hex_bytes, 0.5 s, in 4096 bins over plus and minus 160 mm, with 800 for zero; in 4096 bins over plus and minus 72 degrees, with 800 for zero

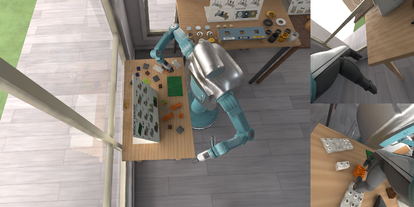R 77 1319 844, 0 100 0, 86 0 -50, 25, tips 16 19 107, 16 75 108, 6 44 73. L 293 1300 104, 0 100 0, 89 0 46, 96, tips 15 12 123, 21 -106 124, 4 -106 125. Base. Camera 1332, -2 93 37, 100 2 0

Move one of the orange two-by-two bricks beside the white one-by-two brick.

8367FE768800800800C2F8058097F38027E67F480080180E800800800800800800000800800800800800800800800800800800800
